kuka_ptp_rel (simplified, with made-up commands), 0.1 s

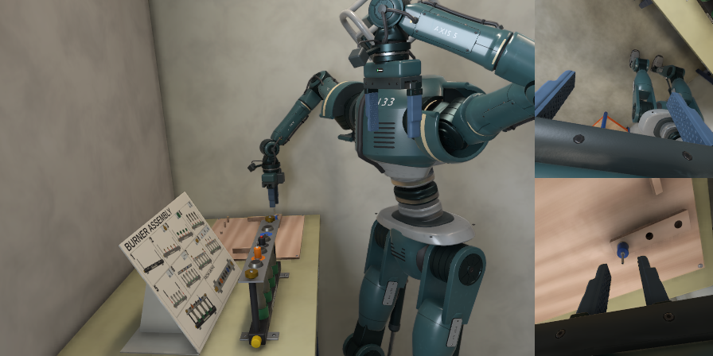R joints 51 114 -95 110 -88 47 34, 180 -563 96, 0 0 -100, -64 -77 0, 33. L joints 146 71 -103 119 127 -115 54, 289 308 475, 1 0 -100, 0 -100 0, 110. Torso joints 478. Base. Camera 842 1045 615, -36 -90 -24, -92 39 -8

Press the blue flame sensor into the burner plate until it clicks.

R: PTP_REL {A1 -0.39, A2 -1.40, A3 -0.94, A4 -0.90, A5 -0.57, A6 -1.30, A7 0.62}
L: PTP_REL {A1 -0.04, A2 -0.11, A3 -0.02, A4 -0.07, A5 -0.01, A6 0.04, A7 0.00}
